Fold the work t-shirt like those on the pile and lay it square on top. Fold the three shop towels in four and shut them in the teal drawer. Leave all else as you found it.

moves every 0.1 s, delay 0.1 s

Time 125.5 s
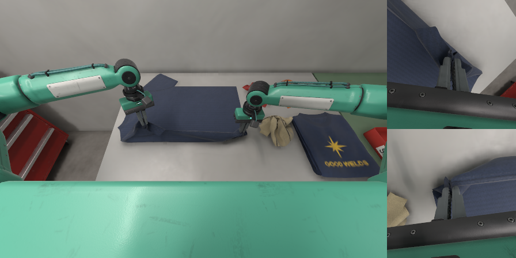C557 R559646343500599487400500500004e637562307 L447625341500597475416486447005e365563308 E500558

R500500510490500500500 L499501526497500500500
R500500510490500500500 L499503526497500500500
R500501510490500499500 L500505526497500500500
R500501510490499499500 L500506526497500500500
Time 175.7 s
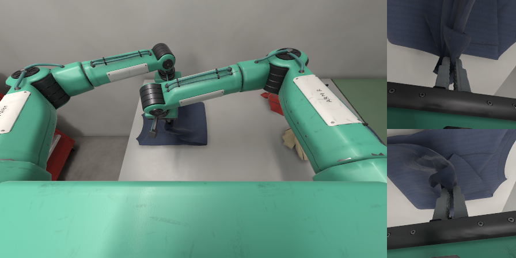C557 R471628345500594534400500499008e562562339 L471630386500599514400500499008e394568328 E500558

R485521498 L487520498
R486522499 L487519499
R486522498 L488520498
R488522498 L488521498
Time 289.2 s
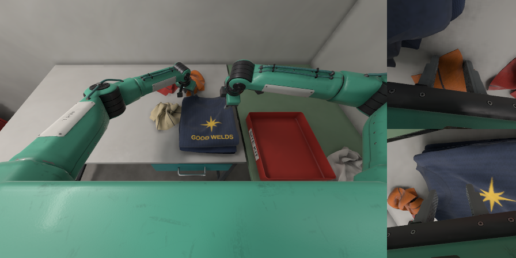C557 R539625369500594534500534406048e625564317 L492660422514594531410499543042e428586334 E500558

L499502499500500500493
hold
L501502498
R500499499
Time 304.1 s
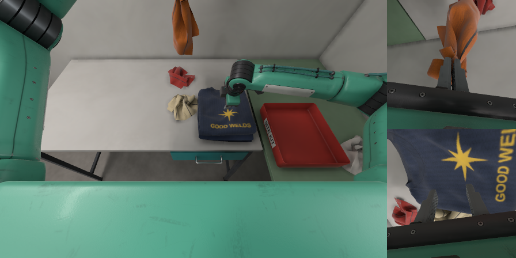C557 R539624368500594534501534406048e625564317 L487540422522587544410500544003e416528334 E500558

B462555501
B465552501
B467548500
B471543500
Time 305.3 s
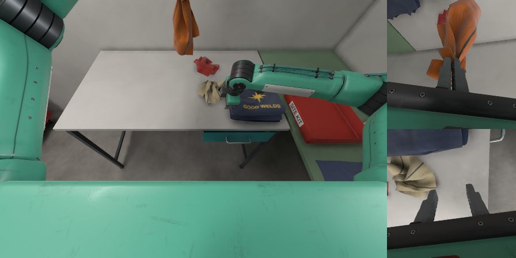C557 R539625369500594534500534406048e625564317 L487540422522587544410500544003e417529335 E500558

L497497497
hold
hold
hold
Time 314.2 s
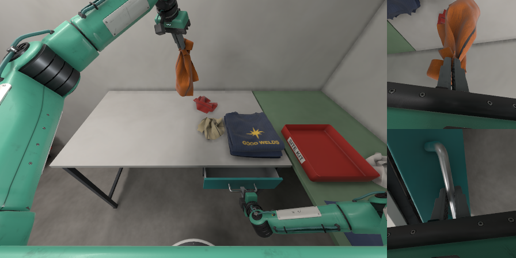C544 R566693330500557582501582443012e639605278 L487543418522587544410500544003e416532330 E500545

R500499468
R500499468
R500499468
R500499468
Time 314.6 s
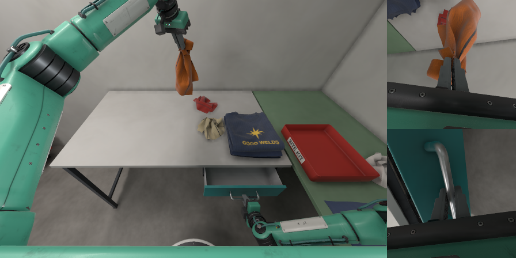C544 R566693319500556583501583444012e641606274 L487543418522587544410500544003e416532331 E500545

R500499468
R501499469
R501499468
R501499468
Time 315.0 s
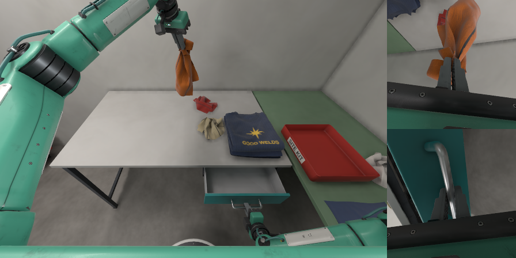C544 R566693309500556583501583444012e641608269 L487543418522587544410500544003e416532331 E500545

R501499468
R501499470
R501499472
R501499474
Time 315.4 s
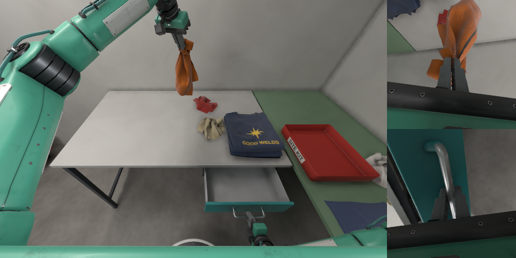C544 R566693300500556583501583444012e642610265 L487543418522587544410500544003e416532331 E500545

R501499478
R501499481
R501499484
hold
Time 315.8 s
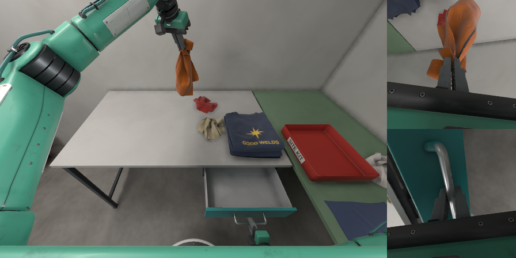C544 R566693294499556583501583444012e642611262 L487543419522587544410500544003e416532331 E500545

hold
hold
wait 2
R501499491
R501499488
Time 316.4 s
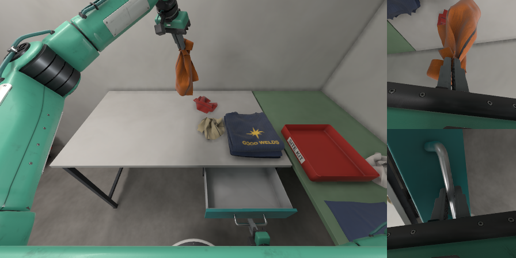C544 R566693294499556583501583444012e642611262 L487543419522587544410500544003e416532331 E500545

R501499486
R501499485
R501499486
R501499486
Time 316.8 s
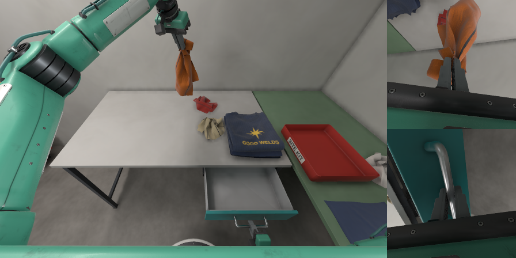C544 R566693291499556583501583444012e642611261 L487543419522587544410500544003e416532331 E500545

R501499486
R501499486
R501499486
R501499486
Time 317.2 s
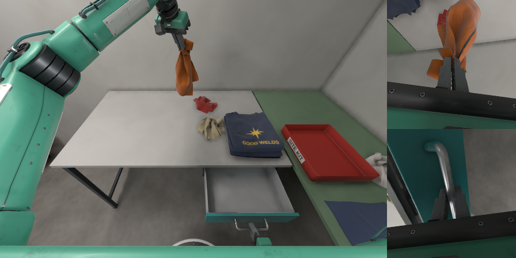C544 R566693289499556583501583444012e642612260 L487543419522587544410500544003e416532331 E500545

R501499486
R501499486
R502499486
R502499486
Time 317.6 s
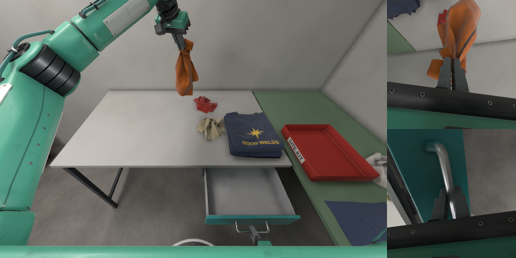C544 R566693287499556583501583444012e642612259 L487543419522587544410500544003e416532331 E500545

R502499486
R502499486
R502499486e500500500
R502499486
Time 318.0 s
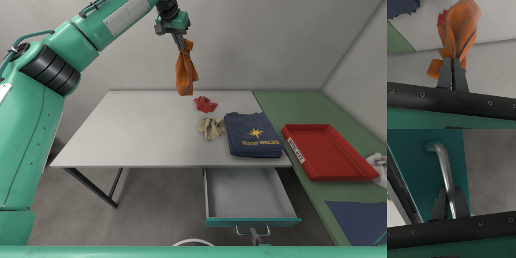C544 R567693284499557582501582443012e643613258 L487543419522587544410500544003e416532331 E500545

R502499486
R502499486
R502499486
R502499486
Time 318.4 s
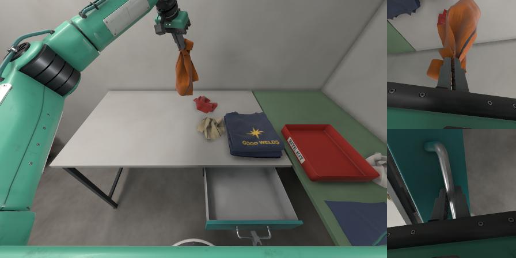C544 R566693282499557582501582443012e642613258 L487543419522587544410500544003e416532331 E500545

R502499486
R502499486
R502499486
R502499486
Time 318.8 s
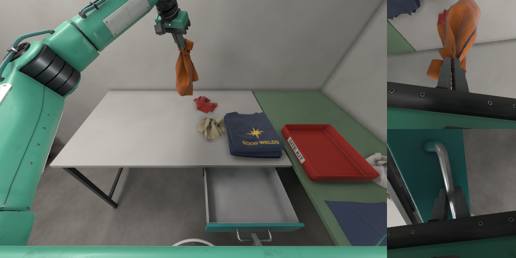C544 R566693279499557582501582443012e642614257 L487543419522587544410500544003e416532331 E500545

R502499486
R503499486
R503499486
R503499486
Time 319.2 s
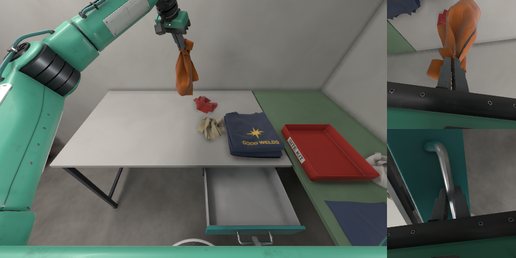C544 R567693277499557582501582443012e642614256 L487543419522587544410500544003e416532331 E500545

R503499487
hold
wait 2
R500499499500500500500
hold
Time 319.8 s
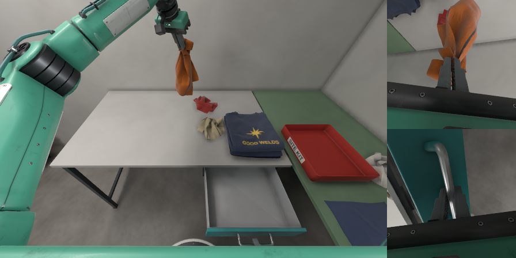C544 R567693275499557582501582443012e642614255 L487543419522587545410500544003e416532331 E500545

hold
hold
R499499500
hold
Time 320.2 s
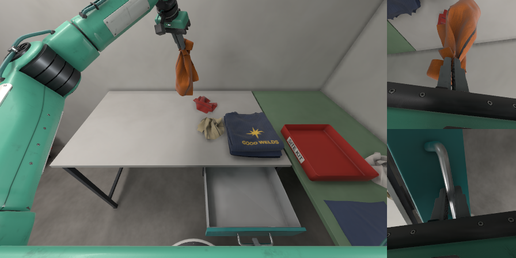C544 R566693276499557582501582443012e642614255 L487543419522587545410500544003e416532331 E500545

hold
hold
R499499500500500500518
hold
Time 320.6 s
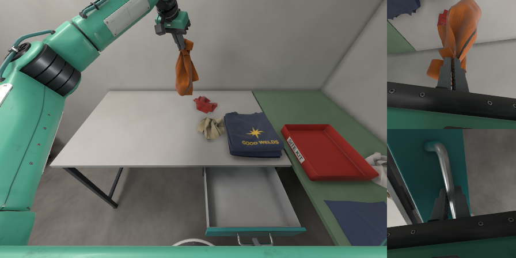C544 R566693276499557582501582443012e642614256 L487543419522587545410500544003e416532332 E500545

hold
hold
R500499496500500500514
R502495488499500500500
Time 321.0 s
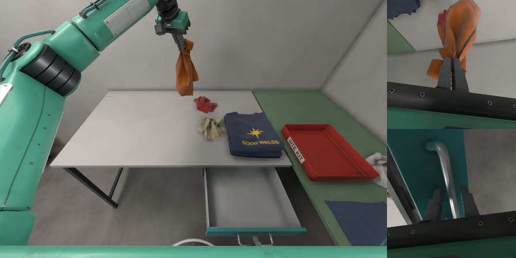C544 R566693276499557582501582443030e642614255 L487543419522587545410500544003e416532331 E500545

R503490479499501499506
R502485474
R499483476500500500497
R497481486501500500500 L497499497
